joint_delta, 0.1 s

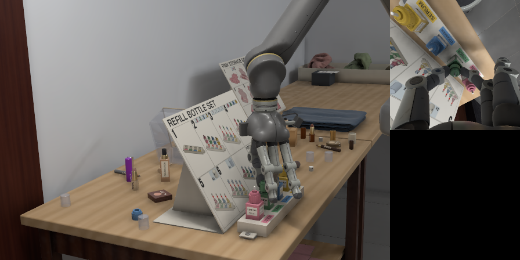R joints -56 33 -6 108 -6 45 -101, 383 411 97, 0 1 -100, -73 68 1, 20, tips 0 -23 175, 30 102 174, 0 21 177, -30 97 176. Torso joints 748. Base. Camera -64 1630 543, 45 -86 -24, -89 -46 -3

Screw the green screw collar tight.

R445505432499556506724485t500517493i500506496m500472487r500500500 B500500500
